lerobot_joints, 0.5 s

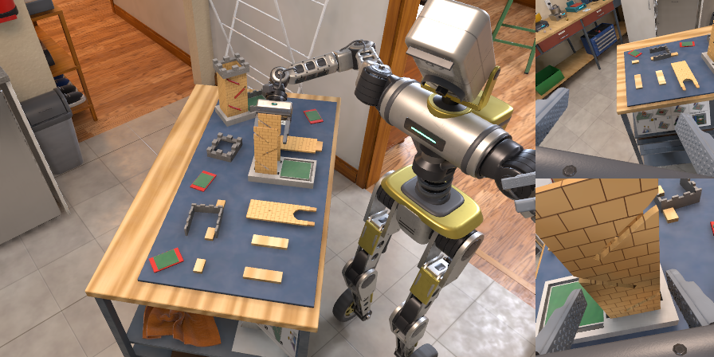R joints 107 135 -116 113 -49 63 -81, 254 -429 112, 61 59 -53, 69 -72 0, 83. L joints -6 62 92 141 -44 93 -12, 201 267 404, 68 -63 -38, -74 -54 -40, 110. Torso joints 479. Base. Camera 911 470 1001, -42 -59 -69, -81 59 0
{"right_j1.pos": 107.0, "right_j2.pos": 135.3, "right_j3.pos": -115.8, "right_j4.pos": 113.3, "right_j5.pos": -48.9, "right_j6.pos": 62.5, "right_j7.pos": -81.1, "right_grip.pos": 75, "left_j1.pos": -6.0, "left_j2.pos": 62.3, "left_j3.pos": 91.6, "left_j4.pos": 141.2, "left_j5.pos": -44.2, "left_j6.pos": 92.5, "left_j7.pos": -12.2, "left_grip.pos": 100, "t1.pos": 479.4, "forward.pos": 0.0, "left.pos": 0.0, "turn_left.pos": 0.0}

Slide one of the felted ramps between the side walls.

{"right_j1.pos": 101.2, "right_j2.pos": 127.0, "right_j3.pos": -103.3, "right_j4.pos": 106.6, "right_j5.pos": -52.2, "right_j6.pos": 71.4, "right_j7.pos": -72.5, "right_grip.pos": 75, "left_j1.pos": -6.0, "left_j2.pos": 62.2, "left_j3.pos": 91.6, "left_j4.pos": 141.3, "left_j5.pos": -44.2, "left_j6.pos": 92.6, "left_j7.pos": -12.3, "left_grip.pos": 100, "t1.pos": 479.9, "forward.pos": -0.1, "left.pos": 0.0, "turn_left.pos": 0.0}
